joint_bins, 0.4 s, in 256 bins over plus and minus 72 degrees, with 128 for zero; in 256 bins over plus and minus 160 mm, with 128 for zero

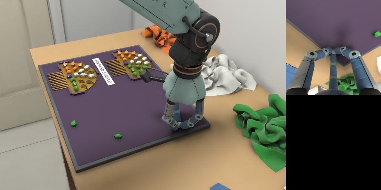R joints -3 48 71 -1 52 -13, 597 31 830, 0 0 -100, 96 28 0, 9, tips 0 -13 147, 11 6 147, -11 6 147. Torso joints 251. Base. Camera 278 -388 1335, 36 69 -63, 90 -43 3

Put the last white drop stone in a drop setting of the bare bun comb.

126 123 130 128 130 131 0 128 128 128 128 128 128 128 128 128 128 128 128 128
